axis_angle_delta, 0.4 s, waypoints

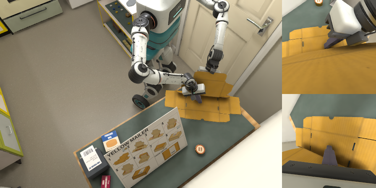R 511 -259 827, 41 21 -89, -79 -41 -46, 0. L 488 -214 856, 9 -47 -88, -91 -40 13, 3. Base. Camera 552 -930 1961, -30 39 -87, 82 57 -3

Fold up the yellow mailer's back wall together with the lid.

right position: 0.4 0.2 -1.7; rotation: -0.53 0.55 -0.65 0.4
left position: 0.3 -0.2 -0.1; rotation: -0.92 -0.38 -0.03 0.7; gripper: 0.7
base: 0.0 0.0 0.0
